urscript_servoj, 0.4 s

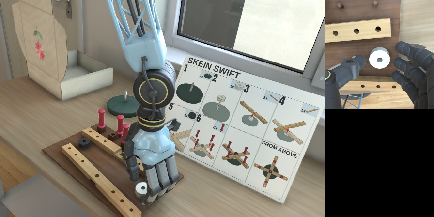R joints 9 41 -11 120 21 21 42, 582 -176 43, -1 0 -100, 18 -98 0, 49, tips 0 -37 176, 30 35 178, 0 35 178, -30 35 178. Torso joints 505. Camera 295 -597 560, 52 69 -50, 83 -54 11
servoj([0.1563, 0.7113, -0.2000, 2.0945, 0.3594, 0.3741, 0.7401])
rq_move(173)
set_thumb([0.000, -0.037, 0.176])
set_index([0.030, 0.035, 0.178])
set_middle([0.000, 0.035, 0.178])
set_ring([-0.030, 0.035, 0.178])
set_torso([0.505])

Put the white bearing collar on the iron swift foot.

servoj([0.1657, 0.7330, -0.1881, 2.0912, 0.3663, 0.3539, 0.7334])
